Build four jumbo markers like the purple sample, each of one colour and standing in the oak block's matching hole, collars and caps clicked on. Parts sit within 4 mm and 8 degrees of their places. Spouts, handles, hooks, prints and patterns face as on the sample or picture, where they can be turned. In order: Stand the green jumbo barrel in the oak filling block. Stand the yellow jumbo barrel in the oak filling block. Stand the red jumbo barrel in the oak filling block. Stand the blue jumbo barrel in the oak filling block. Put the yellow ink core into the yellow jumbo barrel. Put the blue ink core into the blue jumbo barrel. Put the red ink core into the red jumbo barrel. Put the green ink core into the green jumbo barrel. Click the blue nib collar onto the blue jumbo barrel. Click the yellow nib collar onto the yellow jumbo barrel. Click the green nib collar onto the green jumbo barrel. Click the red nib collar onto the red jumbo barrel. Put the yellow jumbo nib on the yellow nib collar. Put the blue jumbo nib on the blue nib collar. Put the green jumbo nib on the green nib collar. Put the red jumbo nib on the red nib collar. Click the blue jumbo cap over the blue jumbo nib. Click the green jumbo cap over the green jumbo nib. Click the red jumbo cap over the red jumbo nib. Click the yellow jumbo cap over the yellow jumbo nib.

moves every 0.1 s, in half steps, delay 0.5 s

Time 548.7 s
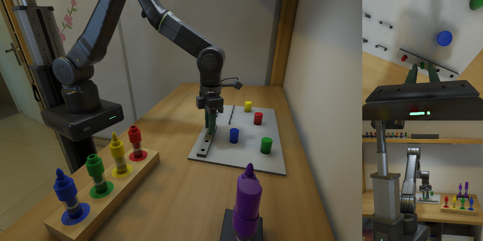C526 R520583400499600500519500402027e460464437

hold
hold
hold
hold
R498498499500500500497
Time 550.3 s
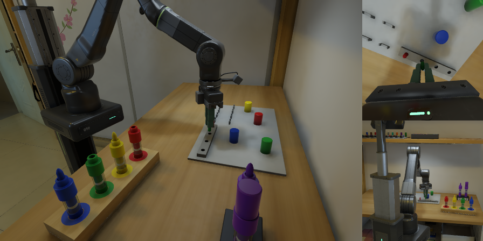C526 R519576399499600499519500402010e457460437

R423462431500500500500
R423466431
R422468429
R422472429500500500500
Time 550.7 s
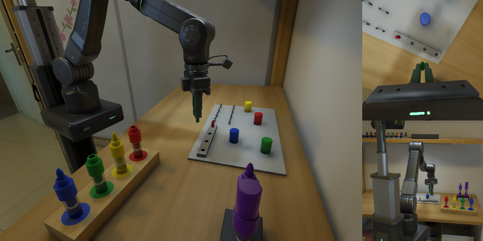C526 R507562388500600500519500402010e445451434

R422474429
R419476430
R420478428
R420482428500502500500
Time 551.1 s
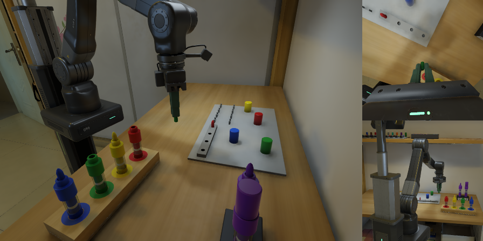C526 R491554373500600500519500402010e435446428

R420486428
R423494431
R429502438
R446512455
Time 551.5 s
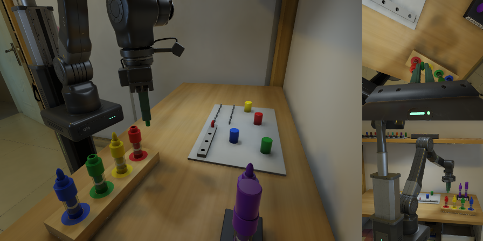C526 R474549357500600500519500402010e426444422

R467518473
R486516491
R496512499
R501508503
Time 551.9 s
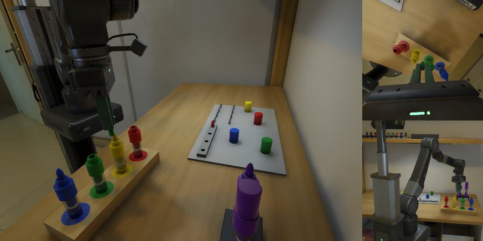C526 R457546341501600501518501402010e420445415

R501506503
hold
R499502502
hold
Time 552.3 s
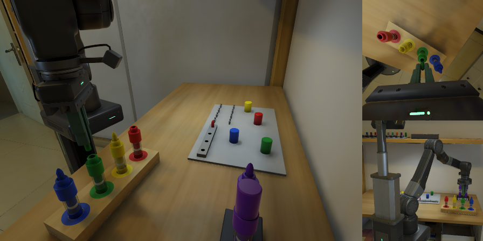C526 R449549334500600501518501402010e418447410

hold
hold
hold
hold
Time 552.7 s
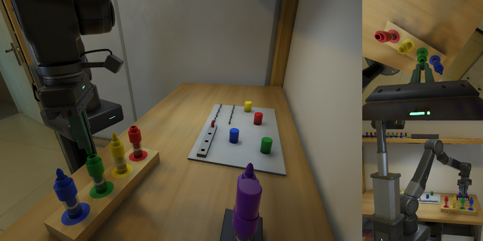C526 R449551334500600501518500402010e418447409

R500498504
hold
R500498504
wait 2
R501504503
R501510503499500502500
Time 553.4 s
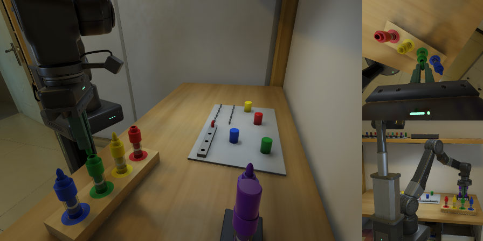C526 R449551334500600500518500402010e418447409

R501514503
R501516503
R499516502
R499516504
R499520504
